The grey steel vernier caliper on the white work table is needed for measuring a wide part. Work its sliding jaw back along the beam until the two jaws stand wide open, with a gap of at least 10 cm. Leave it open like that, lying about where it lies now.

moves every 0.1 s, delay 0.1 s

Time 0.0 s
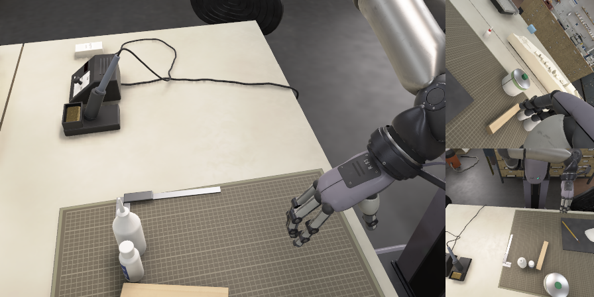C545 R535612323500600500402500481080t513490603i518589604m503590605r489590602e554559404

hold
Rt506503501i500503499m500501500
Rt531522501i501508497m500508499r500503499
Rt548548489i503521488m500521494r499511496
Rt542569472i504526481m500528489r497523487
Rt509574461i504522481m500525486r496526483
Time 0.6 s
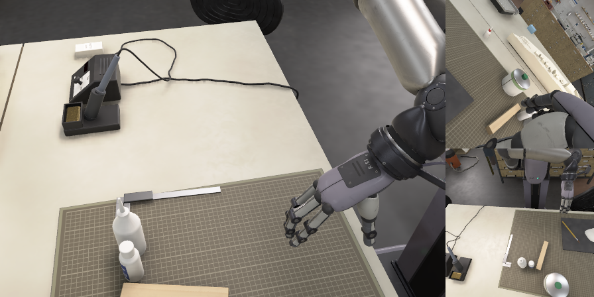C545 R535612323500600500402500481076t543510604i519598600m503599604r489594601e554559404

Rt488552469i502512488m500518487
Ri501504496m501508493
Rt490508496i501502498m501501499r500503497
Rt494499505i501495505m500475515r500491508
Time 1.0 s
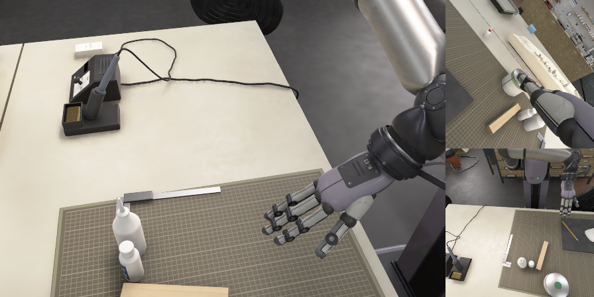C545 R535612323500600500402500481027t554582565i522617586m503627588r485620584e554559404

Rt492491511i502485512m500429511r503450518
Rt485486513i502479514m501413475r505417495
Rt481485510i502486509m501438452r505427458
Rt485492504i500490505r502463449
